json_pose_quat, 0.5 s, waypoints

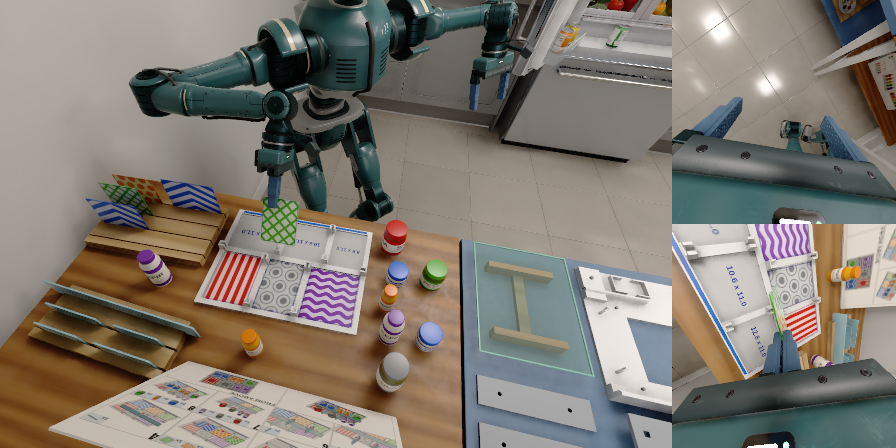R 368 -410 143, 40 -38 -83, 61 -57 56, 1. L 356 292 185, 30 0 -95, 1 -100 0, 110. Base. Camera 866 -576 710, -51 35 -78, 53 85 3
{"right": {"position": [0.368, -0.410, 0.143], "rotation": [0.267, 0.878, 0.381, 0.115], "gripper": 0.001}, "left": {"position": [0.356, 0.292, 0.185], "rotation": [0.000, -0.989, -0.003, -0.150], "gripper": 0.110}, "base": [0.000, 0.000, 0.000]}

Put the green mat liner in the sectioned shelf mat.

{"right": {"position": [0.443, -0.267, 0.121], "rotation": [0.365, 0.841, 0.367, 0.159], "gripper": 0.000}}
